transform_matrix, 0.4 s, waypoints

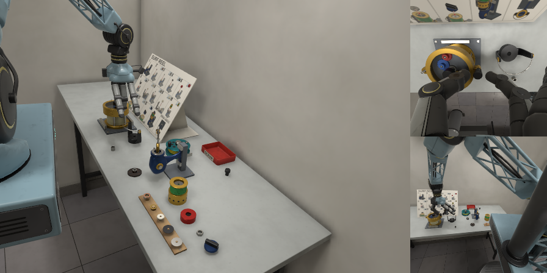R 410 637 127, 0 0 -100, 7 -100 0, 30, tips 0 -29 177, 30 124 157, 0 24 179, -30 125 157. Camera 199 -487 603, 43 77 -47, 90 -43 11
matrix: 0.998 0.067 0.004 0.410 0.067 -0.998 -0.001 0.637 0.004 0.002 -1.000 0.127; gripper: 0.030; thumb: 0.000 -0.029 0.177; index: 0.030 0.124 0.157; middle: 0.000 0.024 0.179; ring: -0.030 0.125 0.157

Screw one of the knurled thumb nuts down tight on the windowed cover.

matrix: 0.656 0.755 -0.001 0.411 0.755 -0.656 -0.002 0.638 -0.002 0.000 -1.000 0.127; gripper: 0.026; thumb: 0.000 -0.025 0.176; index: 0.030 0.124 0.158; ring: -0.030 0.124 0.157
